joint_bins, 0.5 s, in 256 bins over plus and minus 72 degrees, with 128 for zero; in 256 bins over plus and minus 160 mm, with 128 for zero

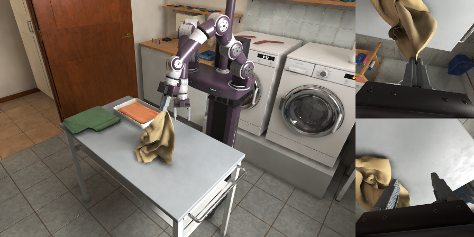R joints -28 -9 87 88 133 8 -147, 323 -21 945, 24 25 -94, -69 73 2, 70. L joints -19 40 -15 106 -17 27 33, 556 50 1142, 40 0 -92, 0 100 0, 3. Torso joints 830. Base. Camera 1279 760 1727, -64 -55 -54, -66 75 2

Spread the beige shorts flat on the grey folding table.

109 170 101 107 100 83 213 190 128 128 128 128 128 128 128 15 129 128 128 128
